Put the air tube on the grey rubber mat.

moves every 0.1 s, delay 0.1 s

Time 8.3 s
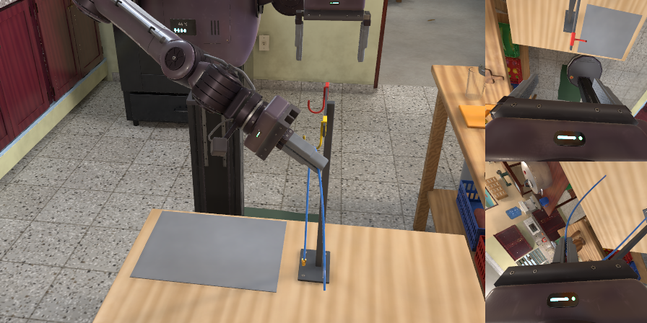C529 R528612445580550467469582549003e424560527 L538590512500600500400500508110e568515583

R496478503
R494475505
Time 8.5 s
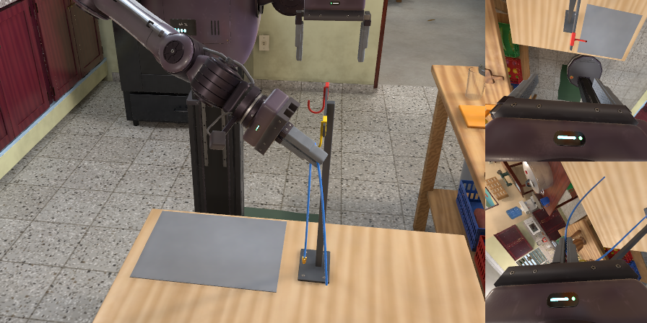C529 R528608445580550467469582549003e423558527 L538590512500600500400500508110e568515583

R489474509
R483475512
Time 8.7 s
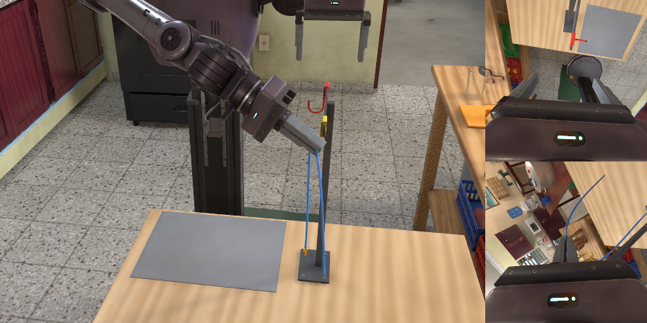C529 R526603446580550467469582549003e421555528 L538590512500600500400500508110e568515583

R481480517
R480487521
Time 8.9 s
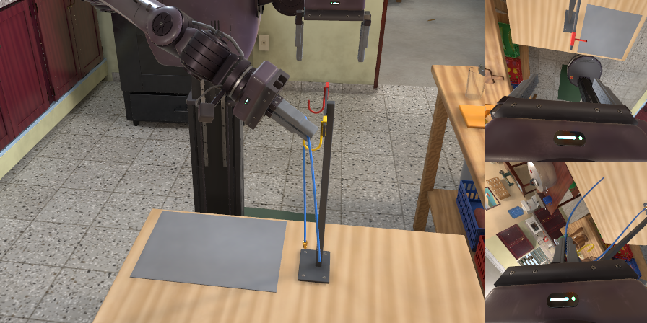C529 R522597448580550467469582548003e416550529 L538590512500600500400500508110e568515583

R481494526
R483500530
